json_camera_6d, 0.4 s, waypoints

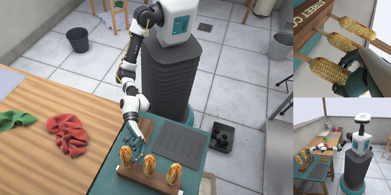R -76 235 827, -47 81 -35, 87 39 -29, 41, tips 16 18 124, 24 74 125, 6 74 125, -10 43 56, -22 41 51. Base. Camera 989, 0 -61 -79
{"arm": {"position": [-0.076, 0.235, 0.827], "rotation": [0.100, 0.441, 0.892, 0.875, 0.388, -0.290], "gripper": 0.041, "thumb": [0.016, 0.018, 0.124], "index": [0.024, 0.074, 0.125], "middle": [0.006, 0.074, 0.125], "ring": [-0.010, 0.043, 0.056], "little": [-0.022, 0.041, 0.051]}, "base": [0.000, 0.000, 0.000]}

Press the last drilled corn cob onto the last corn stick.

{"arm": {"position": [-0.076, 0.229, 0.821], "rotation": [0.099, 0.443, 0.891, 0.875, 0.388, -0.290], "gripper": 0.026, "thumb": [0.019, 0.058, 0.110], "index": [0.022, 0.053, 0.119], "middle": [0.005, 0.054, 0.118], "ring": [-0.010, 0.043, 0.056], "little": [-0.021, 0.041, 0.052]}, "base": [0.000, 0.000, 0.000]}
